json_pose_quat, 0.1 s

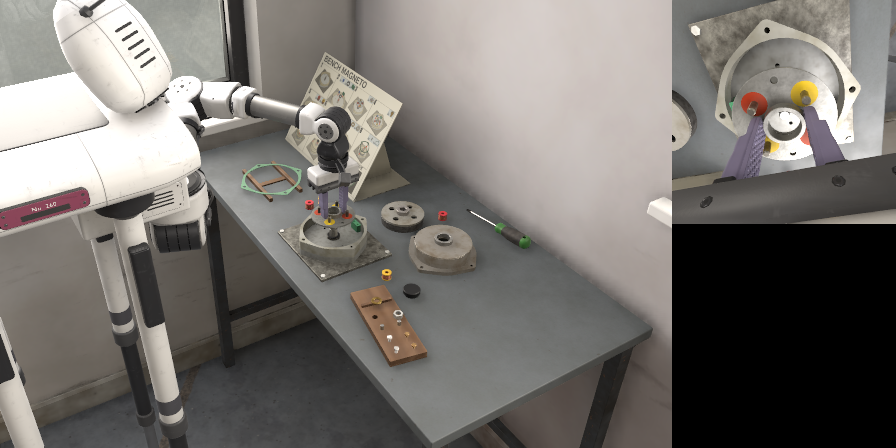R 620 17 104, 1 0 -100, -100 1 -1, 40. Base. Camera -118 -1211 1065, 42 70 -57, 85 -52 0
{"arm": {"position": [0.620, 0.017, 0.104], "rotation": [0.003, -0.705, 0.709, -0.001], "gripper": 0.040}, "base": [0.000, 0.000, 0.000]}

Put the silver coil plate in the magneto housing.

{"arm": {"position": [0.620, 0.017, 0.099], "gripper": 0.030}}
